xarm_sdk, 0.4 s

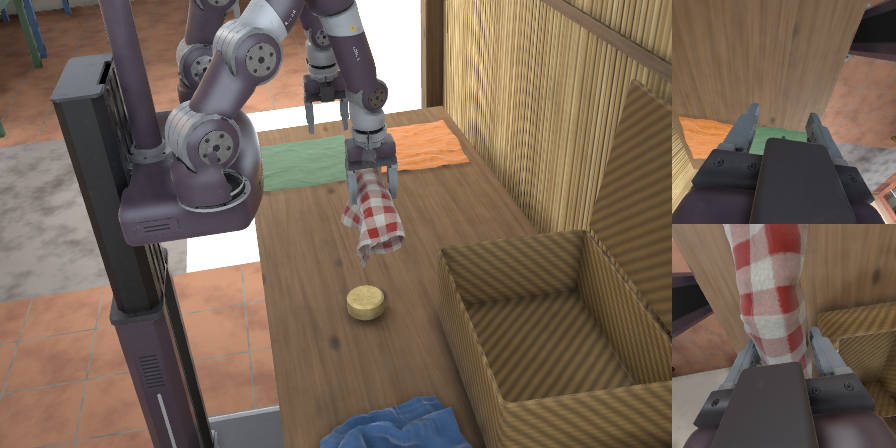R 369 -58 274, 1 1 -100, 100 -3 1, 71. L 321 219 311, -1 0 -100, -100 3 1, 69. Base. Camera 150 -1281 1011, 9 83 -54, 98 -16 -8
right.set_servo_cartesian([369.4, -58.3, 274.2, 179.6, -0.3, 88.5])
right.set_gripper_position(641)
left.set_servo_cartesian([320.9, 219.3, 310.6, 179.4, 0.2, -91.6])
left.set_gripper_position(621)
base.move(0.0, 0.0, 0.0)

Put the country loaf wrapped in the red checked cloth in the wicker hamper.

right.set_servo_cartesian([369.1, -58.8, 274.7, 179.6, -0.3, 88.5])
right.set_gripper_position(619)
left.set_servo_cartesian([320.6, 218.8, 310.8, 179.4, 0.2, -91.6])
base.move(3.5, -18.2, 0.0)
